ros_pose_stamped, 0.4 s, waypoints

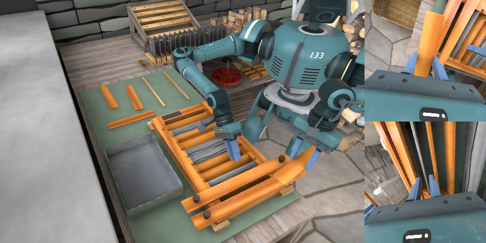R 497 -11 880, 26 59 -77, -30 -70 -64, 20. L 495 181 1001, 19 -2 -98, -25 -97 -3, 39. Base. Camera 1061 214 1544, -58 -48 -66, -63 77 0
right_pose: {position: {x: 0.4971, y: -0.0107, z: 0.8798}, orientation: {x: -0.920, y: 0.190, z: -0.071, w: 0.335}}
right_gripper: {position: 0.0204}
left_pose: {position: {x: 0.4949, y: 0.1813, z: 1.0011}, orientation: {x: -0.987, y: 0.129, z: -0.096, w: 0.004}}
left_gripper: {position: 0.0387}
base: {forward: 0.0000, left: 0.0000, turn_left: 0.000}

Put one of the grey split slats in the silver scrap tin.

right_pose: {position: {x: 0.5042, y: 0.0127, z: 0.8510}, orientation: {x: -0.920, y: 0.190, z: -0.068, w: 0.336}}
left_pose: {position: {x: 0.4949, y: 0.1815, z: 1.0012}, orientation: {x: -0.987, y: 0.129, z: -0.096, w: 0.004}}
left_gripper: {position: 0.0293}
base: {forward: -0.0001, left: -0.0003, turn_left: 0.000}
